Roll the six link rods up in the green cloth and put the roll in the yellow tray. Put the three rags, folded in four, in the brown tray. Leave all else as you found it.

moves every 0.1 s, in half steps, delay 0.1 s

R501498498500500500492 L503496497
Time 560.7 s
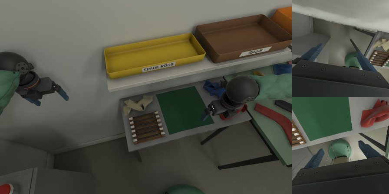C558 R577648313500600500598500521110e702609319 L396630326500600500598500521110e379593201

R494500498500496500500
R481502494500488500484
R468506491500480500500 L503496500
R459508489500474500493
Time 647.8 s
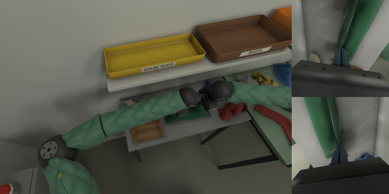C558 R574673341494597523477476594002e702625305 L538673333494597523523524405002e427619268

R505496473498500499500 L504498471
R504498474496500499500 L504498471497500500500
R505502473494500498500 L505502470493500499500
R507504474491500498500 L506504471491498498500
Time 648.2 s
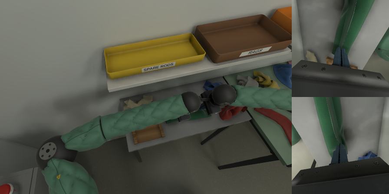C558 R575673337494597522477477595002e703625304 L539673328494597523523523405002e426619267

R505504473490500496500 L506506471490498496500
R504504474490500496500 L505506473489500498500
R504506474488500495500 L504506474487500497500
R504506480487500497500 L504506477487500497500e503508503
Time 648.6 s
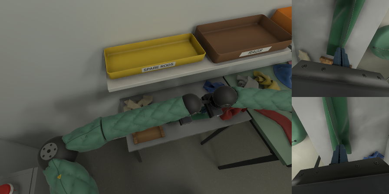C558 R577675331496599515477485596002e703626304 L541675322496599514524515404002e426621267

R503506481489500498500 L503508479490500496500
R504508483489500498500 L503510481490500496500
R503508484490500496500 L502512483489500498500
R502510486490500496500 L502512486489500498500
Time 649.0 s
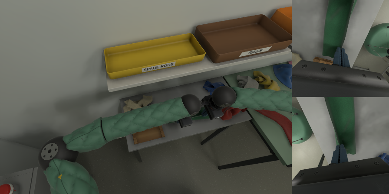C558 R578676328498600507477493597002e703627304 L541676319498600507524508403002e426622267

R500510487491500498500 L500512487491500498500
R502510489493500499500e492502503 L501512490494500498500
R501508493496500499500e495502503 L499512492
R500508494 L501512493
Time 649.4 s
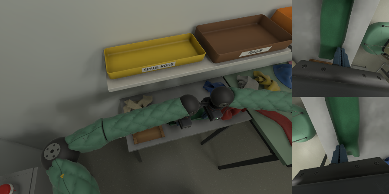C558 R578679326499600501476499597002e703628304 L542680316500600501524501403002e426624267

R500508494 L500510494
R501506496 L500506497
R500502497 L498504496
hold
